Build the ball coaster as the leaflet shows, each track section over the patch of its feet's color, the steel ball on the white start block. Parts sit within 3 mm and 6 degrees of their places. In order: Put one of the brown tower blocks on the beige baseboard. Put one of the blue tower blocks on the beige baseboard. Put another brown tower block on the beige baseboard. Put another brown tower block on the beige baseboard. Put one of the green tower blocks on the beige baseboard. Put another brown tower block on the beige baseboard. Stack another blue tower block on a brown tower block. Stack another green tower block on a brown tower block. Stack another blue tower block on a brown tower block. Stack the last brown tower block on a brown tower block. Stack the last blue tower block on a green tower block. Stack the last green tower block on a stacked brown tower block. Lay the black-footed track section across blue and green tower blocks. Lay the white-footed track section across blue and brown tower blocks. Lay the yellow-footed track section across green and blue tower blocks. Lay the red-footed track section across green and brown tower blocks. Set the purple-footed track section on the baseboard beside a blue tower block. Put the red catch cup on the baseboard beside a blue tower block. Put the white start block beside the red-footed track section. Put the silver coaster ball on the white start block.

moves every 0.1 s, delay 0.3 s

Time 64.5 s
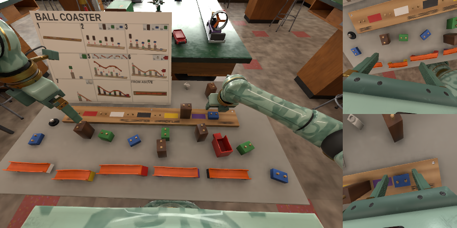C554 R554620353498592538600502500063e607571282 L419579311500600500589500455110e367533261 E501554

R504482547501492500500
R504488543501493499500
R502501528
R501511513501499499500
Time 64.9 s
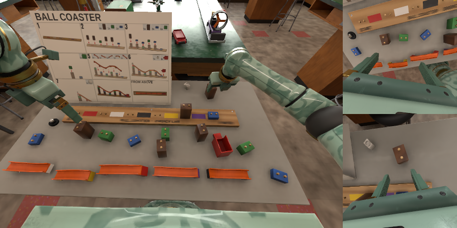C554 R555610373495593537599501512057e597564293 L419579311500600500589500455110e367533260 E501554

R501509504
R501503500501500500500
hold
hold
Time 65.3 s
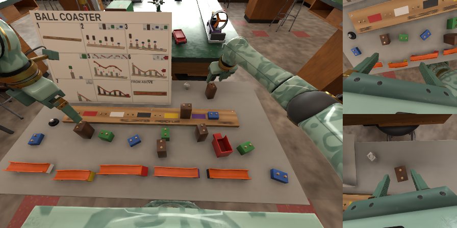C554 R556610386493593536598500519057e586561299 L419579311500600500589500455110e367533260 E501554

hold
R500508500500499500500
R500517500501498501500
R499525500
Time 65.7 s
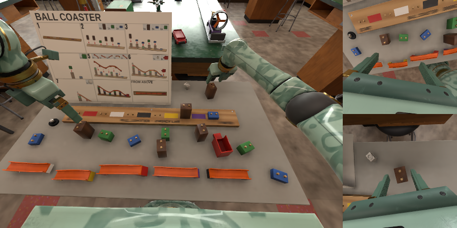C554 R556611387493593537598500519057e586561299 L419579311500600500589500455110e367533260 E501554

R500529500501499501500
R499526500
R500517500
R500508499
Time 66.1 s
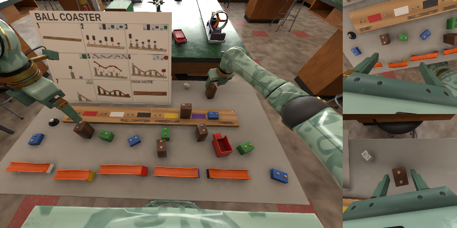C554 R556619387491592537598501521057e585564298 L418579311500600500589500455110e367533260 E501554

hold
hold
R500499500500500500464
hold
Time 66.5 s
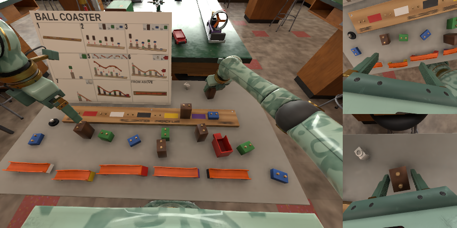C554 R556626387491592538598501521057e583567298 L419579311500600500589500455110e367533260 E501554

hold
hold
hold
hold
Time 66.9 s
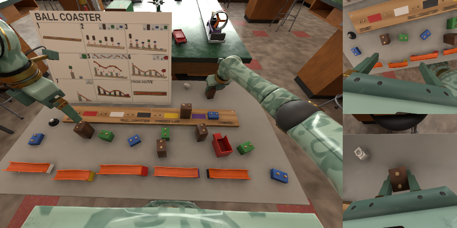C554 R556626387491592538598501521036e583567298 L419579311500600500589500455110e367533260 E501554

R500491500
R500481499
R497469497500499500500e511487502
R492462495500497500500
R485462492499491500500
R478467489499485500500
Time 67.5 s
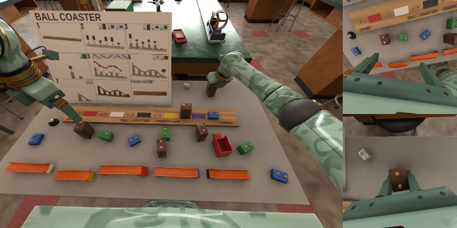C554 R556620387491592538598501522036e584566298 L419579311500600500589500455110e367533260 E501554

R472473486499483500500
R468478483499482500500
R465483482499481500500
R463487481499482500500
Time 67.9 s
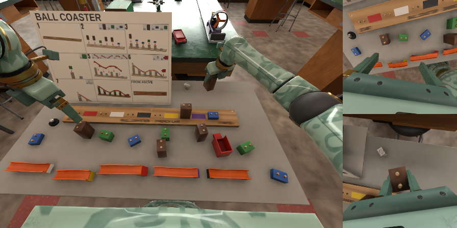C554 R548605383485592536593500537036e588561299 L419579311500600500589500455110e367533260 E501554

R462491480500482500500
R462494480500482500500
R462497479499482500500
R463498480499482500500
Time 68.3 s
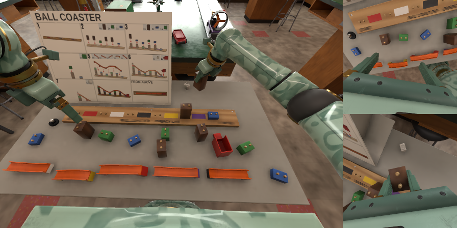C554 R533598375477592530579500561036e586559300 L419579311500600500589500455110e367533260 E501554

R463499479500482500500
R463499479500482500500
R464500480500482500500
R464502480500482500500
